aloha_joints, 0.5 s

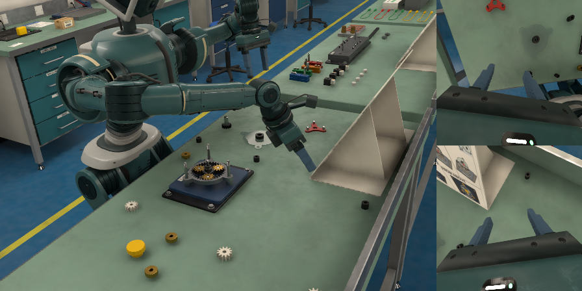R joints 104 28 -106 86 -85 53 18, 588 -56 121, 37 32 -87, 66 -75 0, 75. L joints 149 96 -115 141 -72 104 29, 271 324 191, 19 -7 -98, -35 -94 0, 61. Torso joints 354. Base. Camera 929 -966 669, -48 74 -46, 85 51 -6
[2.600, 1.674, -2.014, 2.462, -1.262, 1.821, 0.505, 0.56, 1.818, 0.485, -1.858, 1.500, -1.491, 0.929, 0.307, 0.68, 0.354, 0.000, 0.000, 0.000]

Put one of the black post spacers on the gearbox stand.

[2.600, 1.674, -2.014, 2.462, -1.262, 1.821, 0.505, 0.56, 1.666, 0.280, -1.807, 1.045, -1.592, 0.691, 0.292, 0.56, 0.354, 0.000, 0.000, 0.000]
